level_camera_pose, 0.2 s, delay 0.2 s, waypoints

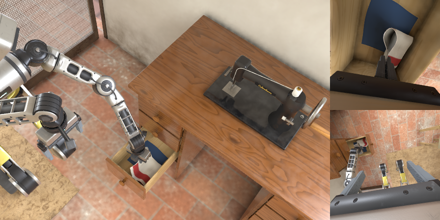R -259 979 449, 0 100 0, -63 0 -77, 110. L -47 1632 659, 6 100 -4, 84 -7 -53, 3. Camera 2006, 4 86 50, 100 -5 0
R435745362500600500437500423110 L488908415506600496584493447003

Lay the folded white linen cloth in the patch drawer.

L484914419504600497580495441000
